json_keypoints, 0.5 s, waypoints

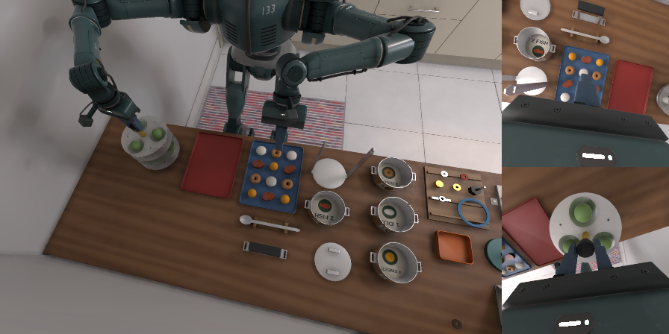R 512 -308 216, 1 1 -100, -14 -99 -1, 31. L 511 169 245, 50 0 -86, 0 -100 0, 0. Base. Camera 817 188 833, -35 -13 -93, -21 97 -6
{"right": {"points": [510.4, -308.9, 335.8, 515.3, -283.1, 216.0, 508.4, -333.1, 215.6]}, "left": {"points": [451.1, 168.3, 348.4, 511.5, 158.7, 244.6, 511.5, 178.7, 244.7]}, "base": [0.0, 0.0, 0.000]}

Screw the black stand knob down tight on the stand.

{"right": {"points": [510.1, -310.2, 334.9, 532.9, -301.2, 215.3, 490.6, -315.3, 214.5]}, "left": {"points": [451.2, 168.3, 348.1, 511.5, 158.6, 244.3, 511.5, 178.9, 244.4]}}
